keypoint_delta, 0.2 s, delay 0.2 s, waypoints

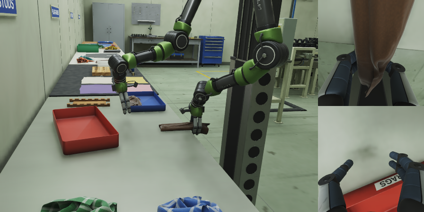R -151 422 1335, 22 96 -16, 21 -21 -96, 84, tips 0 -52 145, 12 50 147, -12 50 147. L 197 516 1302, 0 100 -1, -21 1 98, 1, tips 0 10 146, 12 -9 146, -12 -8 146. Base. Camera 1316, 1 29 96, 100 -4 0

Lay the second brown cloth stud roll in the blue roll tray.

R501500501499501503500499494t500500500i500500500m500500500 L489499504500500495498500504t500499500i500500500 B490505500
